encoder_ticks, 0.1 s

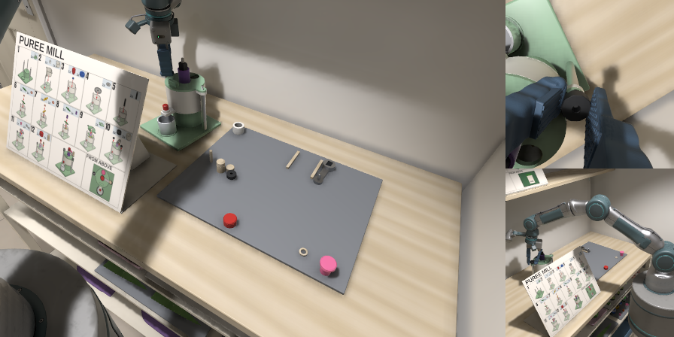R joints -25 52 62 4 57 68, 697 329 158, 12 12 -99, 69 70 17, 23. Torso joints 234. Base. Camera 113 -322 546, 64 36 -68, 54 -84 6
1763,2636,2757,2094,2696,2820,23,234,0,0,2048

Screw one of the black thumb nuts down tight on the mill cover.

1765,2634,2763,2092,2682,2820,13,234,0,0,2048
